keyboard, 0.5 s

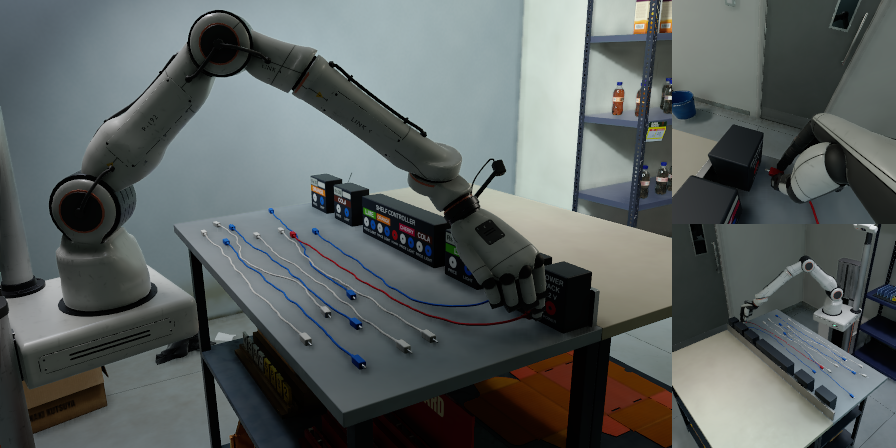R 319 440 953, 35 92 18, 36 4 -93, 0, tips 22 52 177, 22 81 179, 9 63 92, -14 60 81, -31 58 74. Base. Camera 492, -1 28 96, 100 4 0

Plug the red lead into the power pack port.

> d15 w8 e1 thumb -2 1 0 index 0 0 1 middle 0 0 -1
